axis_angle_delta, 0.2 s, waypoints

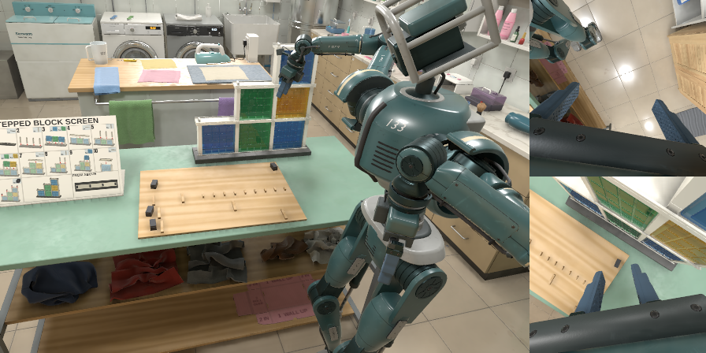R 171 -634 348, 23 -22 -95, -69 -73 0, 40. L 238 303 373, 0 -1 -100, 57 82 -1, 110. Base. Camera 623 739 855, -24 -81 -53, -97 24 7

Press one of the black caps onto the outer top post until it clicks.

right position: 0.3 0.6 -5.1; rotation: 0.15 0.12 -0.98 8.9
left position: 0.0 0.0 0.1
base: 0.0 0.0 0.0
